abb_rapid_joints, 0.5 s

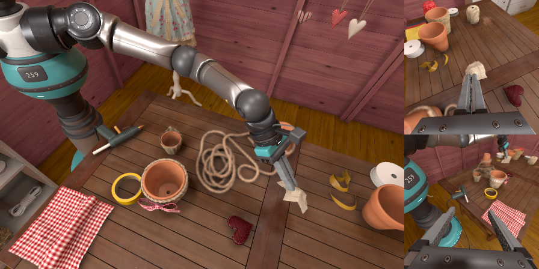R joints 43 60 -25 125 -59 79 -38, 292 -78 213, -12 81 -58, 99 11 -4, 80. L joints 49 66 -28 60 -129 60 20, 513 629 119, 57 39 -73, 57 -82 1, 2. Torso joints 110. Camera 682 357 617, -59 14 -80, 22 98 1
T_ROB_R: MoveAbsJ [42.8,59.9,-25.1,124.5,-58.7,79.0,-38.3], vmax, fine, tool0;
T_ROB_R: g_MoveTo 80.0;
T_ROB_L: MoveAbsJ [49.1,65.7,-28.1,60.0,-129.2,60.1,20.1], vmax, fine, tool0;
T_ROB_L: g_MoveTo 1.8;
Set_torso [109.6];

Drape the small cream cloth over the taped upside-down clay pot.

T_ROB_L: MoveAbsJ [50.4,68.1,-27.6,61.1,-128.1,64.0,20.1], vmax, fine, tool0;
T_ROB_L: g_MoveTo 2.9;
